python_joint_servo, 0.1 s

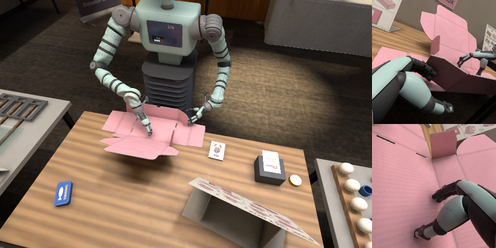R joints 41 32 -61 96 49 -60 41, 442 -29 795, 0 0 -100, 71 71 0, 65, tips 12 2 105, 17 79 106, 4 81 105. L joints -21 22 -5 107 109 -46 2, 312 176 815, 9 -93 -35, -100 -10 0, 58, tips 13 -3 104, 17 -74 105, 3 -75 105. Torso joints 291. Base. Camera 1068 285 1689, -62 -9 -78, -19 98 4
right.servo_j([0.724, 0.561, -1.059, 1.682, 0.862, -1.054, 0.712])
right.gripper.move(0.065)
right.move_thumb(0.012, 0.002, 0.105)
right.move_index(0.017, 0.079, 0.106)
right.move_middle(0.004, 0.081, 0.105)
left.servo_j([-0.368, 0.388, -0.095, 1.861, 1.908, -0.808, 0.027])
left.gripper.move(0.058)
left.move_thumb(0.013, -0.003, 0.104)
left.move_index(0.017, -0.074, 0.105)
left.move_middle(0.003, -0.075, 0.105)
torso.move(0.291)
base.move(0.000, 0.000, 0.000)

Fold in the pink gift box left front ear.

right.servo_j([0.716, 0.558, -1.064, 1.669, 0.852, -1.040, 0.703])
right.gripper.move(0.071)
right.move_thumb(0.012, -0.002, 0.105)
right.move_index(0.017, 0.081, 0.106)
right.move_middle(0.004, 0.082, 0.106)
left.servo_j([-0.250, 0.457, -0.154, 1.831, 1.887, -0.858, 0.112])
left.gripper.move(0.060)
left.move_index(0.018, -0.076, 0.105)
